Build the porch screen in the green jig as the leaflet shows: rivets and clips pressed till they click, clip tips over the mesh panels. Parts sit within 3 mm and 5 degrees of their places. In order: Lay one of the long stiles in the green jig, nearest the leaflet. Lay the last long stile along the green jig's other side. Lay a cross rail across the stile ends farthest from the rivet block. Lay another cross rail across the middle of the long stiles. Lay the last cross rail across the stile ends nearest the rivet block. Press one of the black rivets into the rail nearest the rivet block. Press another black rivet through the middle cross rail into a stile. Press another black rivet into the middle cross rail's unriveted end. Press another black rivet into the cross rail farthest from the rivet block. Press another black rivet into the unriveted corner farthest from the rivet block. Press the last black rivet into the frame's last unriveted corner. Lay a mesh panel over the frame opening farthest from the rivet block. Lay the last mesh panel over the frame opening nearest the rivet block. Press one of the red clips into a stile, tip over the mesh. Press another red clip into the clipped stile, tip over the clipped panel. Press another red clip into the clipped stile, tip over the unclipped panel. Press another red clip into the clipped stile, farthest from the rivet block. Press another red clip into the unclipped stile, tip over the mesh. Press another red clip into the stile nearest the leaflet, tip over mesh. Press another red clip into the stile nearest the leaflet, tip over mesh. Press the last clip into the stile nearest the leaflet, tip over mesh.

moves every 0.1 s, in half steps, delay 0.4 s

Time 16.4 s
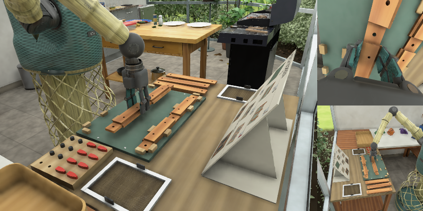C528 R469603444501600500585499448047e387462430

R477504515e496496500
Re498502499
hold
hold
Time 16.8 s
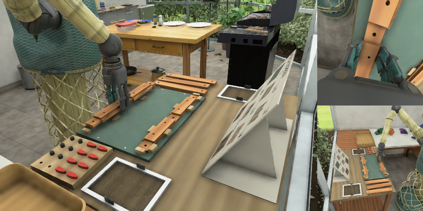C528 R450605455501600500585499448047e379454432

R502504501
R502512501
R502514501
R502512501
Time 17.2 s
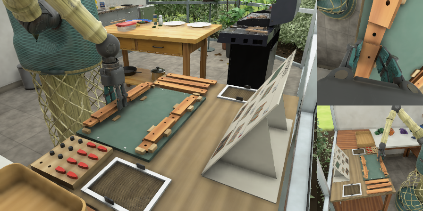C528 R448606456500600500585500448047e379454433

R500508500
R498506499
R498508499
R500510500e506508496
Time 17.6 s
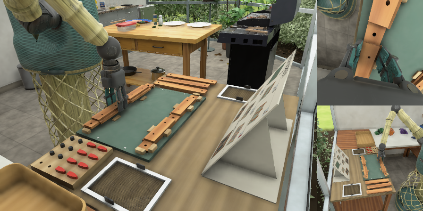C528 R449608456500600500585500448047e381455433

R500512500e506510496
R499512502e507508498
Re506504500
R500502500
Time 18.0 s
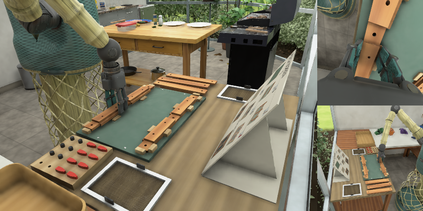C528 R449610456500600500585500448047e382455433

hold
hold
R500502500500500500510
R500502500500500500508
hold
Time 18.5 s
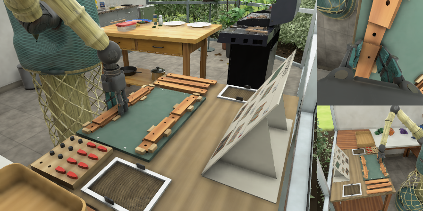C528 R449612456500600500585500448047e384457432

hold
R501486503
R501462503e473484502
R509450510498506499496e477476510
